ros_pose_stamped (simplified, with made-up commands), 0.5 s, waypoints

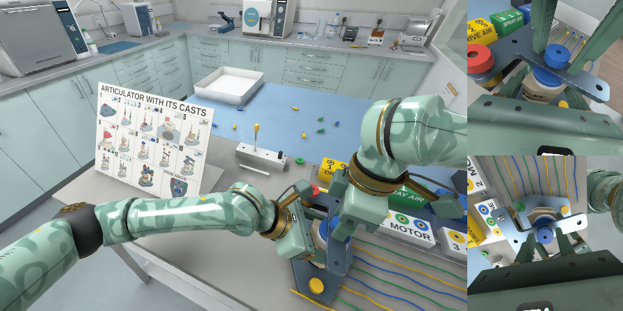R 332 -202 170, -1 0 -100, -89 45 1, 41. L 335 -193 106, -1 -86 -51, -100 1 0, 77. Base. Head 0 42. Camera 138 0 516, 74 0 -67, 0 -100 0
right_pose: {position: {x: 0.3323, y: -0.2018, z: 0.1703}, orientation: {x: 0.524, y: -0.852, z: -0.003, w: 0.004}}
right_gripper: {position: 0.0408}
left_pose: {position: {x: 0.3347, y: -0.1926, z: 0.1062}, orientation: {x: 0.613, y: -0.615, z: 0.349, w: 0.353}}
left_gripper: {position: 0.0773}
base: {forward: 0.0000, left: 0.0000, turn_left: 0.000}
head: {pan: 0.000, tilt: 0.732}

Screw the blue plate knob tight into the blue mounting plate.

right_pose: {position: {x: 0.3328, y: -0.2010, z: 0.1708}, orientation: {x: 0.517, y: -0.856, z: -0.003, w: 0.004}}
right_gripper: {position: 0.0258}
left_pose: {position: {x: 0.3347, y: -0.1924, z: 0.1067}, orientation: {x: 0.612, y: -0.615, z: 0.349, w: 0.354}}
left_gripper: {position: 0.0674}
head: {pan: 0.002, tilt: 0.734}
